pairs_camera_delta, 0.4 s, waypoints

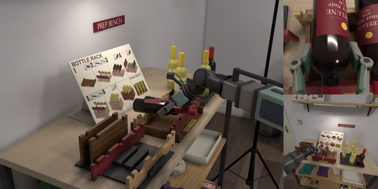R 93 62 1280, -62 53 58, 47 -34 81, 59. Camera 642, 0 -93 -38

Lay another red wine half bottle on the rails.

position x=+2 y=+27 z=+9 rotation rx=+0.5 ry=-0.7 rz=+0.8 grip=-10
